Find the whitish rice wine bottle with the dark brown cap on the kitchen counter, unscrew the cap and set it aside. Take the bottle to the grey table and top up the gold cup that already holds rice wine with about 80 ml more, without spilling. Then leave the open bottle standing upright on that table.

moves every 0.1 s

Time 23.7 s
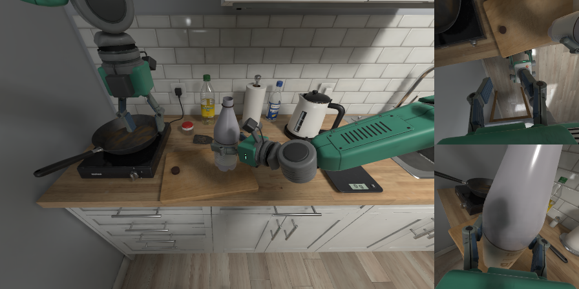C540 R507574343430526566568500573070e620523300 L460549326500600501600500503056e400469272 E500540

R509495491500503500500 L500483488500504500500
R504496497500502500500 L499492495
R501498499
hold
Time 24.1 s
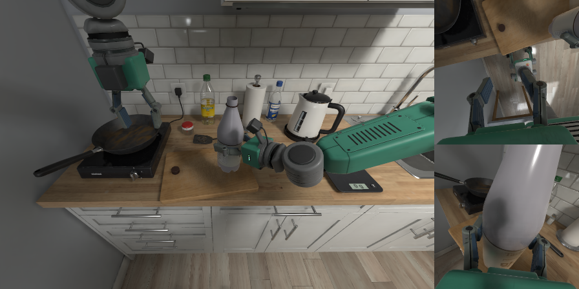C540 R509574341431526568570500571070e622522299 L459547324500600501600500501056e398468269 E500540

hold
hold
B498499503
B495497509
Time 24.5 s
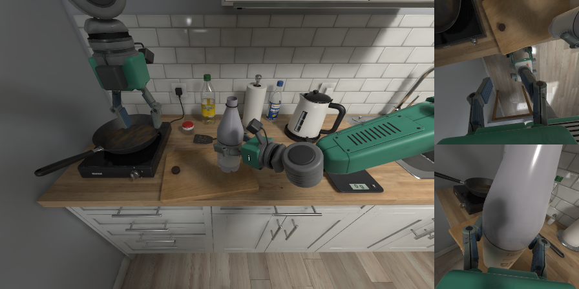C540 R509574341431526568570500571070e622522299 L459547324500600500600500501056e399468269 E500540

L500498497 B492494516
B489492522
B485490529
B481488535
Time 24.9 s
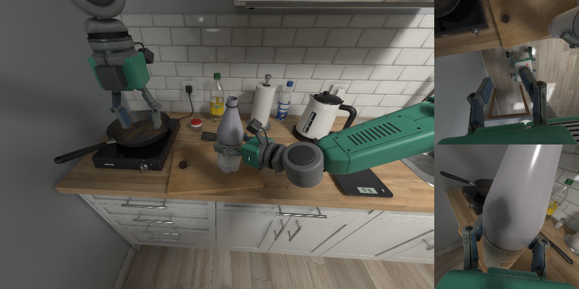C540 R509574341431526568570500571070e622522298 L460547324500600500600500501056e399468271 E500540

B478485541
B476483547
B473481552
B470479557
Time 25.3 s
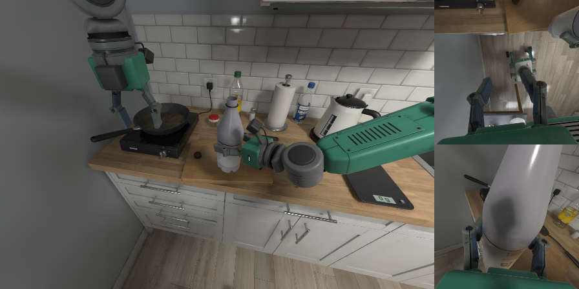C540 R509574341431526568570500571070e623522298 L460547324500600500600500501056e399468272 E500540

B468477562
B466475567
B464474571
B463473575
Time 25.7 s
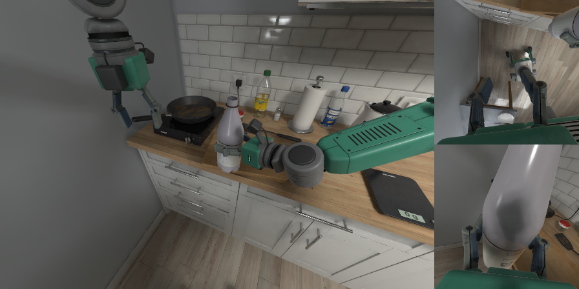C540 R509574341431526568570500571070e623522298 L460547324500600500600500501056e400468274 E500540

B461471577
B459470580
B458469582
B458468584
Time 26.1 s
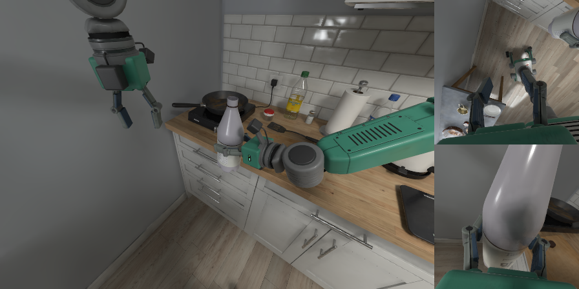C540 R509574341431526568570500571070e624522298 L460547324500600500600500501056e400468275 E500540

B458467585
B457467586
B457468586
B457468586
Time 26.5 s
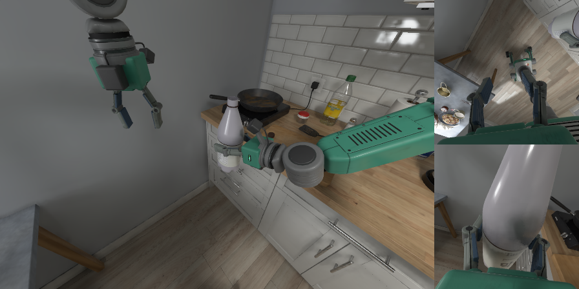C540 R509574341431526568570500571070e623522299 L460547324500600500600500501056e400468269 E500540

B457468585
B458469583
B459470581
B460470579
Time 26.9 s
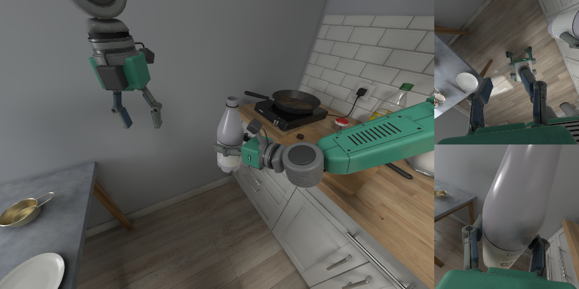C540 R509574341431526568570500571070e623522298 L460547324500600500600500501056e400468275 E500540

B461471576
B463473573
B465475569
B468476564
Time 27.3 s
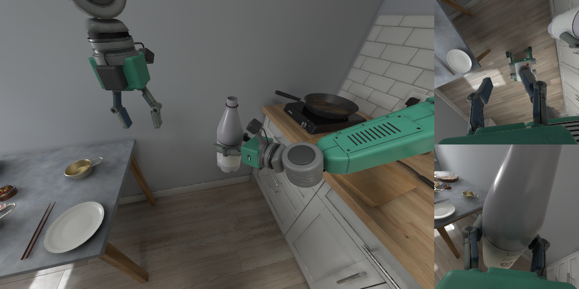C540 R509574341431526568570500571070e623522298 L460546324500600501600500501056e399468274 E500540

B470478560
B472480555
B474482550
B477484544
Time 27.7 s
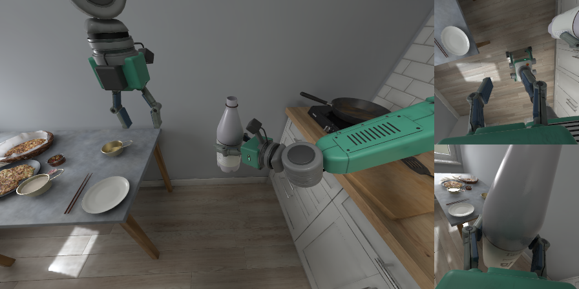C540 R509574341431526568570500571070e622522299 L459546324500600501600500501056e399468272 E500540

B480486538
B483489532
B487491526
B490493519
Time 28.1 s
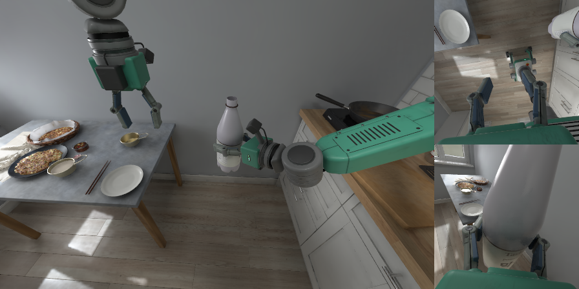C540 R509574341431526568570500571070e621522299 L459546324500600501600500501056e398468271 E500540

B493495513
hold
hold
hold
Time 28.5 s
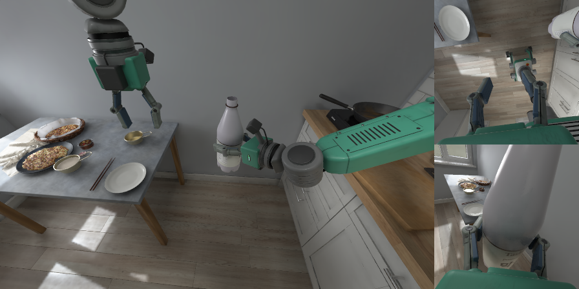C540 R509574341431526568570500571070e621522299 L459546324500600500600500501056e398468269 E500540

hold
hold
hold
hold
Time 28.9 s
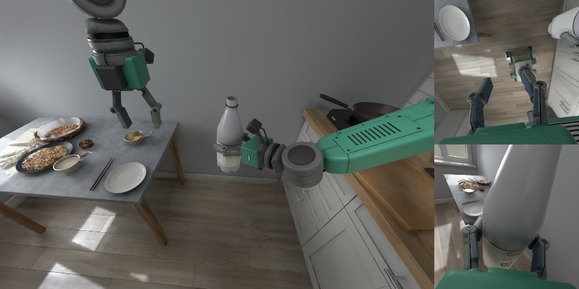C540 R509574341431526568570500571070e621522299 L459546324500600500600500501056e398468269 E500540

hold
B500501500
B501504500
B501509499
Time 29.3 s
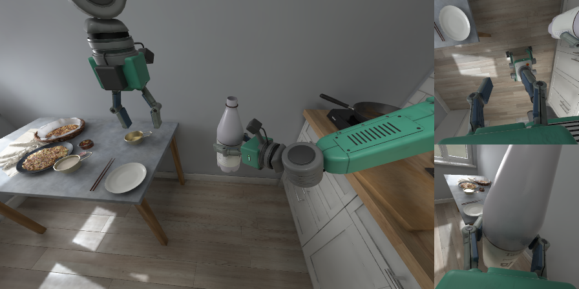C540 R509574341431526568570500571070e621522299 L459546324500600500600500501056e398468269 E500540

B502515499
B503521499
B505526499
B505531498
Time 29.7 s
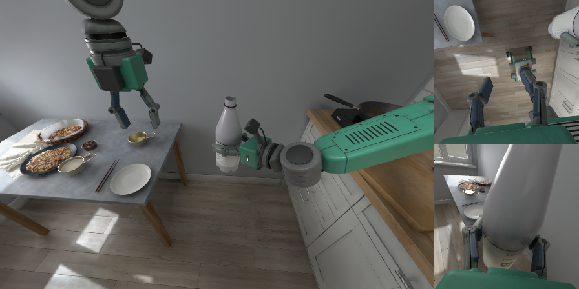C540 R508574341431526568570500571070e620522299 L458546324500600500600500501056e397469268 E500540

B506536498
B507541498
B508546497
B508550497
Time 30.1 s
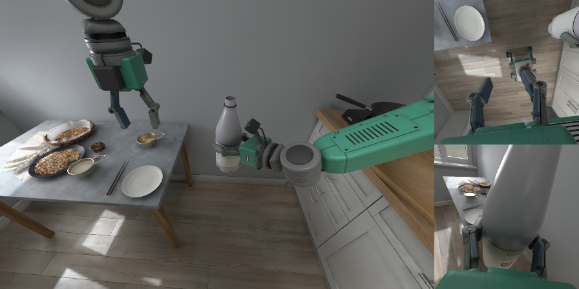C540 R508574341431526568570500571070e622522299 L458546324500600500600500501056e399469268 E500540

B509554497
B510558497
B510562496
B511565496
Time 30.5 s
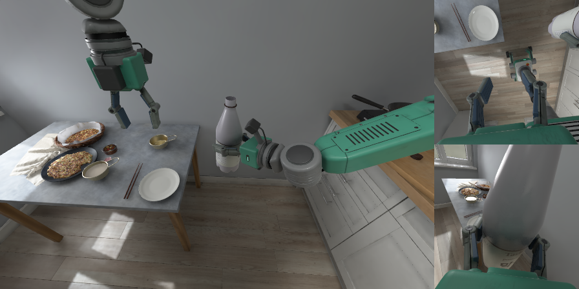C540 R508574341431526568570500571070e619522299 L458546324500600500600500501056e396468269 E500540

B511567496
B512569496
B512571496
B512572496
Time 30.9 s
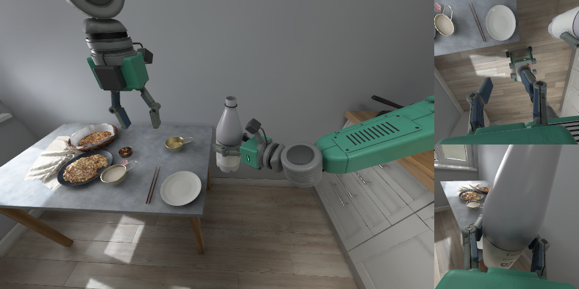C540 R508574341431526568570500571070e624522299 L459546324500600500600500501056e401468268 E500540

B512573496
B512574496
B512574496
B512574495
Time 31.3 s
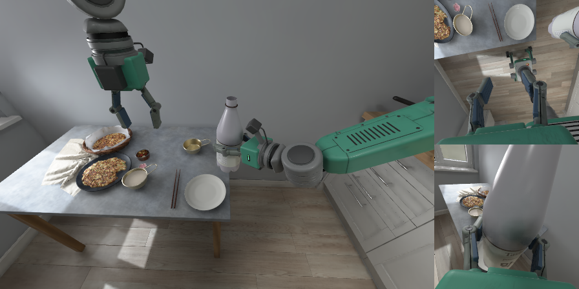C540 R509574341431526568570500571070e625522299 L459546324500600500600500501056e402468268 E500540

B513573495
B512572496
B512570496
B511568496
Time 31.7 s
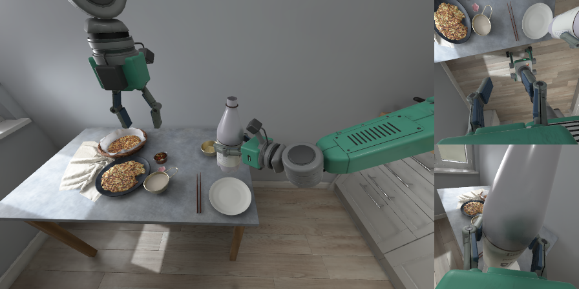C540 R509574341431526568570500571070e625522299 L460547324500600500600500501056e402468268 E500540

B511565496
B510562497
B510559497
B509556497
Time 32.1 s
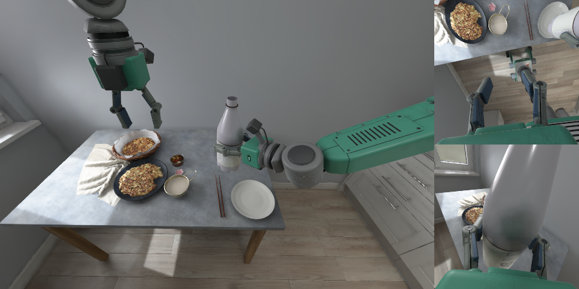C540 R509574341431526568570500571070e622522299 L460547324500600500600500501056e399468269 E500540

B509552497
B508547497
B507542497
B506537498
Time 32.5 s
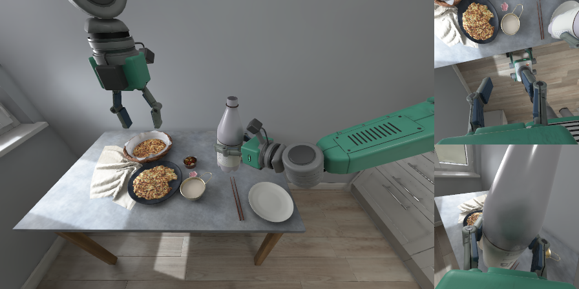C540 R509574341431526568570500571070e623522299 L460547324500600500600500501056e400468269 E500540

B505533498
B505528499
B504522499
B503516499
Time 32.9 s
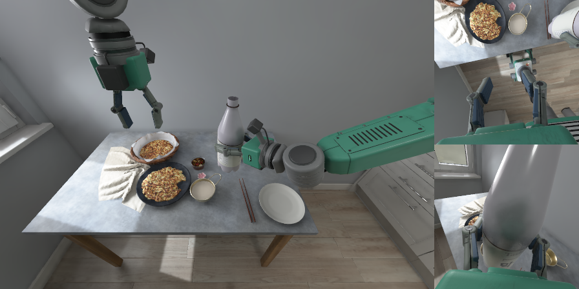C540 R510574341431526568570500571070e624522299 L460547324500600500600500501056e401468269 E500540

B501511499
hold
hold
hold
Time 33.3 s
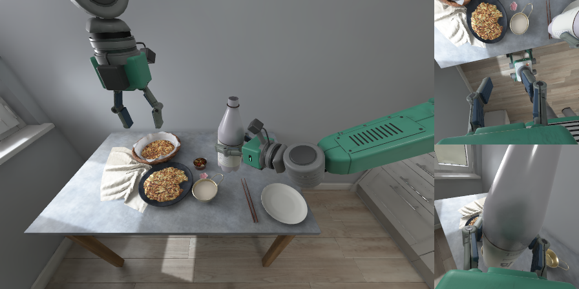C540 R510574341431526568570500571070e623522299 L460546324500600500600500501056e400468269 E500540

hold
hold
hold
R498503501501501498500
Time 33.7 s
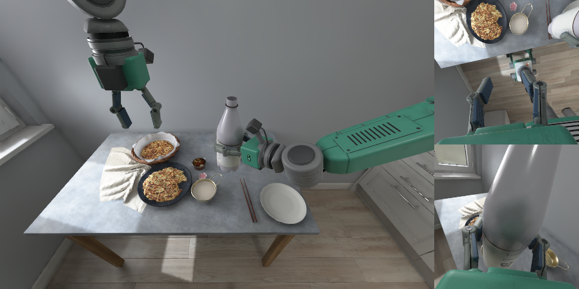C540 R509574341431526568570500571070e621522299 L459546324500600500600500501056e398468269 E500540

R499512505503502497500
R499525512505503494500
R498535518506505492500
R497542521508506490500e474526517
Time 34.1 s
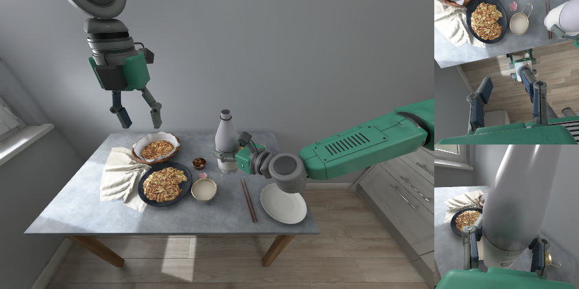C540 R508587348438527574574488567070e615527304 L459546324500600500600500501056e398468269 E500540

R497545522509507489500
R498547523509507488500
R498546523508507488500
R498547523508507488500e467533510
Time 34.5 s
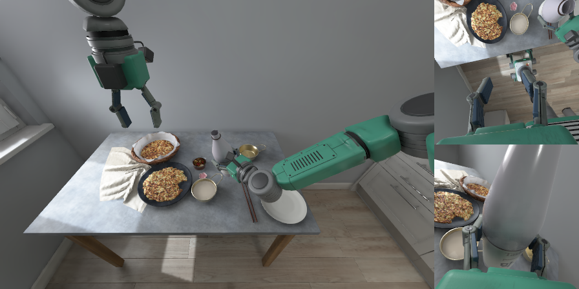C540 R507605357448526582576469558070e602539310 L459546324500600500600500501056e399468269 E500540

R498547523509507488500 Le502500504
R501546522510507488500
R504544520510507487500
R506531517510505485500
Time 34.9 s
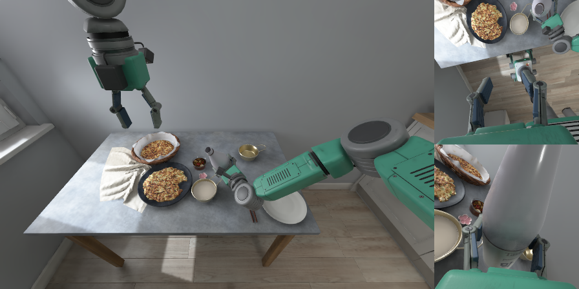C540 R507626367461521590574448544070e588555312 L460546324500600500600500501056e399468268 E500540

R507523511509502483500
R509516508509500483500
R511514506509500483500
R513513506509501484500
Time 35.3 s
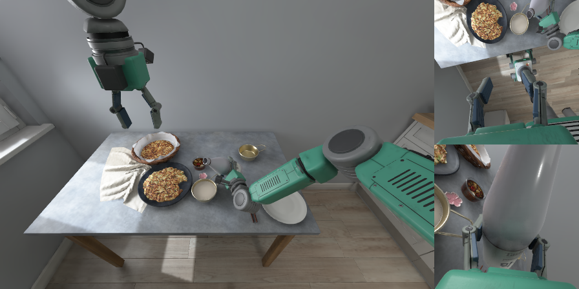C540 R511636372468517593556424533070e580559312 L460546324500600500600500501056e399468268 E500540

R512512505509501484500
R511510504508500486500e491512498
R508507504507500488500e495511497
R507505502505500491500e496508498
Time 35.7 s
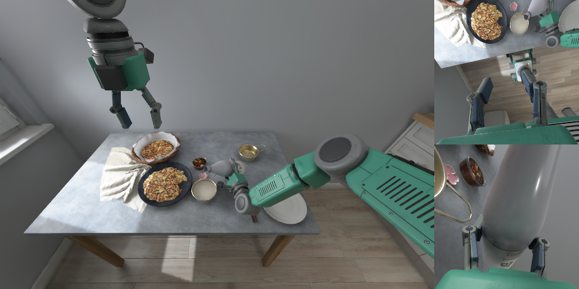C540 R515641375471512595541412523070e577564311 L460547324500600500600500501056e399468268 E500540

R505502500503500495500
hold
hold
R500497499500500499500
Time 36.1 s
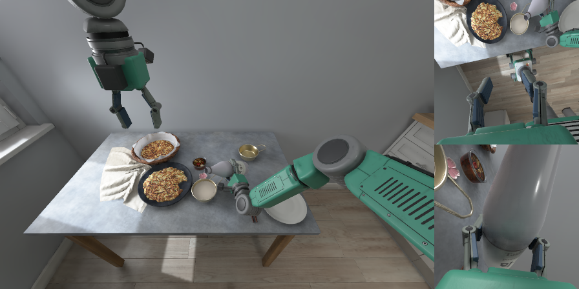C540 R516642375471511595538410522070e576565311 L460546324500600500600500501056e399468268 E500540

hold
hold
hold
hold
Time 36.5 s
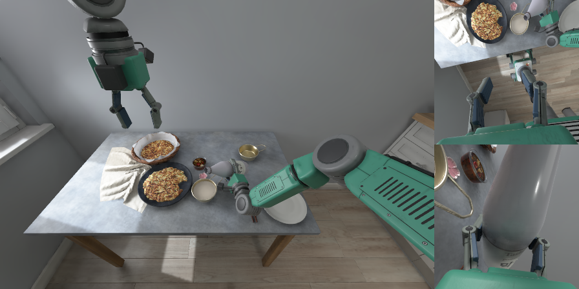C540 R516642375471511595538410522070e576564311 L460546324500600500600500501056e399468268 E500540

R502497499
R503497499
hold
hold
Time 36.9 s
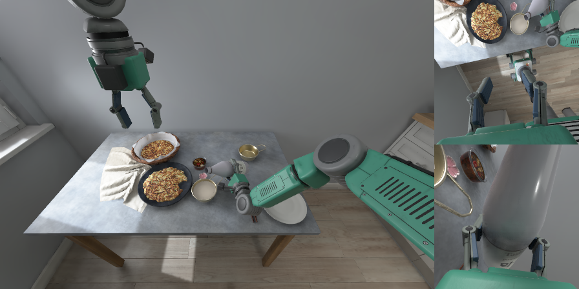C540 R516642375471511595538410522070e576564311 L460546324500600500600500501056e399468268 E500540

hold
R501498499502500498500
R502500499503500496500
R502502499504500493500
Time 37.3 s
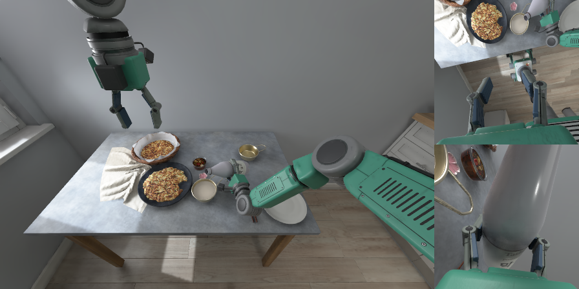C540 R517643375472510595534408520070e576565311 L460546324500600500600500501056e399468269 E500540

R502503500505500491500
R503503500506500490500
R503504500506500489500
R503503500506500490500
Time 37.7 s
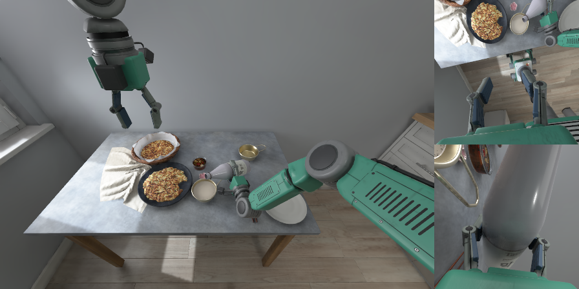C540 R517645376473506596522403513070e572567310 L460546324500600500600500501056e399468269 E500540

R502502499505500492500
R503502499504500494500
R502501499503501495500
R502500500502501496500
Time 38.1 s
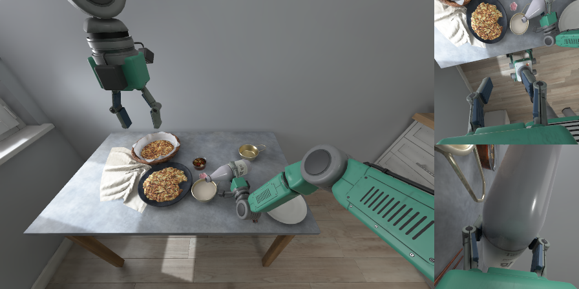C540 R518647376474503596512401507070e570570309 L460546324500600500600500501056e399468268 E500540

hold
hold
hold
hold
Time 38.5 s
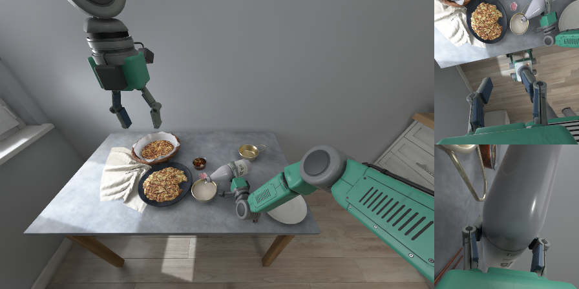C540 R518647376474503596510401506070e569570309 L460546324500600500600500501056e399468268 E500540

hold
hold
hold
R501497499502499497500
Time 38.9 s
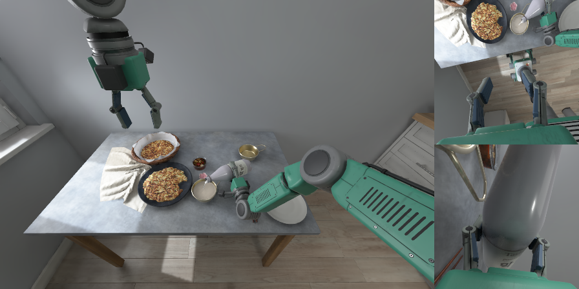C540 R518647376474503596510401506070e569570309 L460546324500600500600500501056e399468269 E500540

R501497499503499495500
hold
hold
R500497498
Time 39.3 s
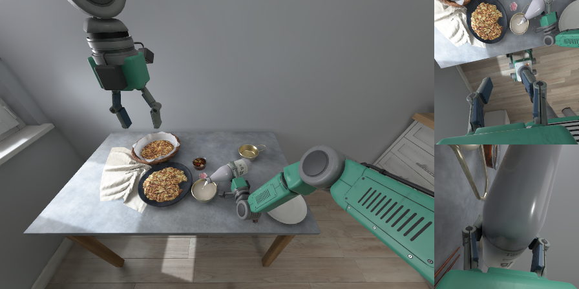C540 R518647376473502596506400504070e569570309 L460546324500600500600500501056e399468269 E500540

hold
hold
hold
R501498499501500499500
